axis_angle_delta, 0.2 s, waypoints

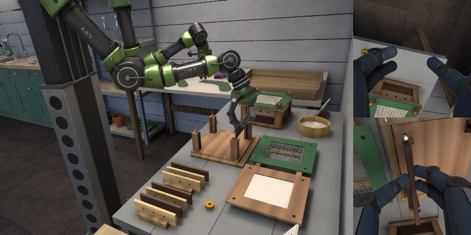R 627 -28 131, -13 2 -99, -96 24 13, 1, tips 0 -10 144, 12 9 146, -12 9 146. L 405 399 203, 0 0 -100, 8 100 0, 41, tips 0 30 145, 12 -29 146, -12 -29 146. Base. Camera 715 -913 565, -32 86 -40, 95 31 -10

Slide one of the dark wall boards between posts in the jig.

right position: 0.0 0.0 -0.5; rotation: 0.38 -0.92 0.07 0.1; gripper: 0.0; thumb: 0.0 2.6 -1.5; index: 0.0 -2.4 -1.3; middle: 0.0 -2.3 -1.2
left position: 0.0 0.0 0.0; thumb: 0.0 0.0 0.0; index: 0.0 0.0 0.0; middle: 0.0 0.0 0.0
base: 0.0 0.0 0.0
